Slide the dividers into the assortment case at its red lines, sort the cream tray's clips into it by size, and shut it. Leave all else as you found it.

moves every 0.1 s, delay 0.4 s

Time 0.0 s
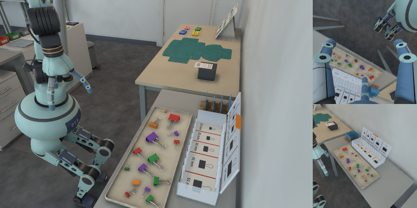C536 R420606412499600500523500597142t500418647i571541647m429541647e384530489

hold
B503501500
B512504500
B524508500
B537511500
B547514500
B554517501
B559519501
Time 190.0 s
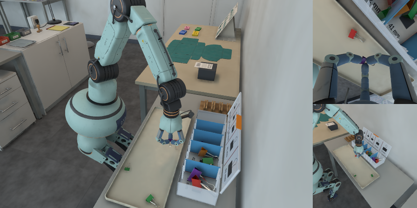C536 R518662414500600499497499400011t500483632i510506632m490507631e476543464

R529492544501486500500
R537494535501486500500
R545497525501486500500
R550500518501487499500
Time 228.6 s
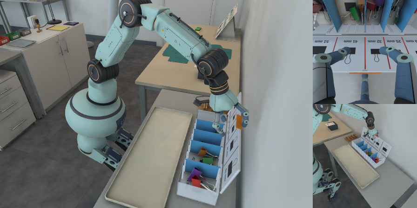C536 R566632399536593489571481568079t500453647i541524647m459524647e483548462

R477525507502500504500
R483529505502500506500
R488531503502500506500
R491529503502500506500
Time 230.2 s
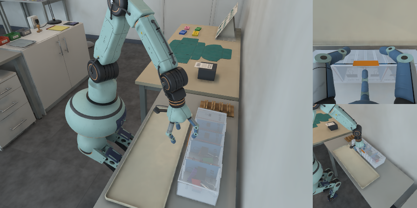C536 R526656412515599495573492567079t500453646i541524647m459524647e473541467

Rm501498503
Rm501498504
R501508500t500495500i504502500m497500504
R501496500503500506500t500483500i514508500m484507504
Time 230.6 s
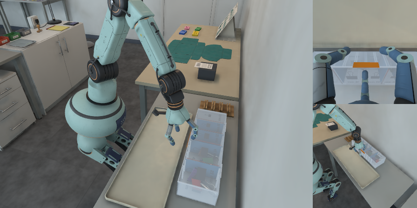C536 R526658412518598494573491568080t500453646i541524647m458525644e474541467

R500482500503500508500t500471500i524514500m470516501
R496467501503500508500t500472500i525514499m470517497
R489457504502500507500t500482499i517510499m485510497
R481456506502500507500m497503499
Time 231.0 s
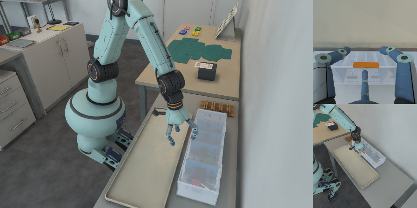C536 R526658412518598494573491568081t500452647i542524647m458525645e473541467

R478461507502500507500i502501500
R481469506502500505500
R485478505502500504500
R492488503
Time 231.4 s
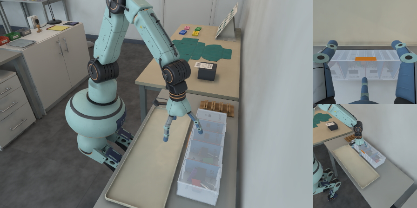C536 R523645413508600497574496567142t500420647i569540647m427541646e470538471

hold
R500500500
hold
hold
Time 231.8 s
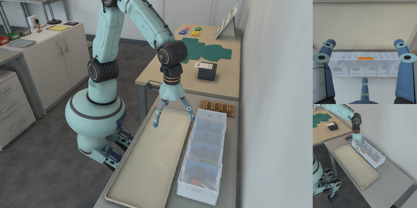C536 R515631415501600500574500567142t500418646i571541646m428542646e464535477

hold
hold
hold
hold
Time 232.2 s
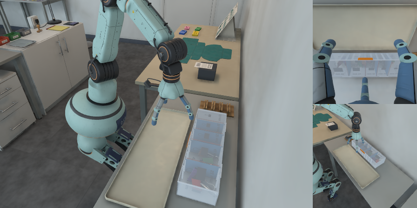C536 R514630416500600500574500567142t500418646i571541646m428542646e464534477

hold
hold
hold
hold
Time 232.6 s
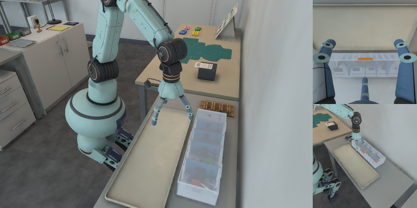C536 R514630416500600500574500567142t500418646i571541646m428542646e464534477

hold
hold
hold
hold
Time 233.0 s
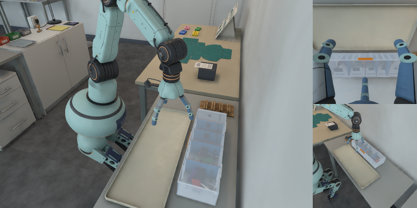C536 R514630416500600500574500567142t500418646i571541646m428542646e464534477

done
